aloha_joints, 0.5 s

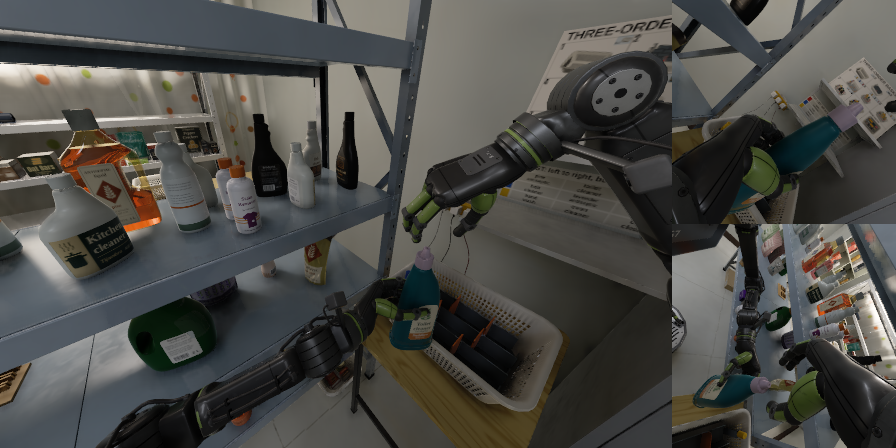R joints 95 58 -47 107 115 -93 -33, 399 -214 1247, 31 -2 -95, 5 100 0, 57, tips 16 12 124, 24 83 125, 7 83 125, -10 40 66, -21 39 59. L joints 44 11 -67 107 6 -26 127, 412 -219 1074, -15 -99 -2, -99 15 -1, 42, tips 14 -18 124, 20 -74 125, 4 -75 125, -13 -75 121, -27 -88 110. Torso joints 443. Base. Head -7 30. Camera 114 -13 1437, 86 -10 -50, -12 -99 0
[0.769, 0.198, -1.178, 1.863, 0.106, -0.458, 2.225, 0.43, 0.014, -0.018, 0.124, 0.020, -0.074, 0.125, 0.004, -0.075, 0.125, -0.013, -0.075, 0.121, -0.027, -0.088, 0.110, 1.664, 1.010, -0.823, 1.863, 2.002, -1.625, -0.582, 0.59, 0.016, 0.012, 0.124, 0.024, 0.083, 0.125, 0.007, 0.083, 0.125, -0.010, 0.040, 0.066, -0.021, 0.039, 0.059, 0.443, 0.000, 0.000, 0.000, -0.121, 0.520]

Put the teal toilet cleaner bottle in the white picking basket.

[0.771, 0.198, -1.177, 1.866, 0.108, -0.460, 2.226, 0.28, 0.018, -0.050, 0.115, 0.020, -0.054, 0.120, 0.004, -0.067, 0.123, -0.014, -0.071, 0.121, -0.027, -0.088, 0.110, 1.494, 1.089, -0.832, 1.968, 1.946, -1.497, -0.654, 0.55, 0.015, 0.012, 0.124, 0.023, 0.082, 0.125, 0.007, 0.082, 0.125, -0.010, 0.040, 0.066, -0.021, 0.039, 0.060, 0.443, 0.000, 0.000, 0.000, -0.121, 0.520]
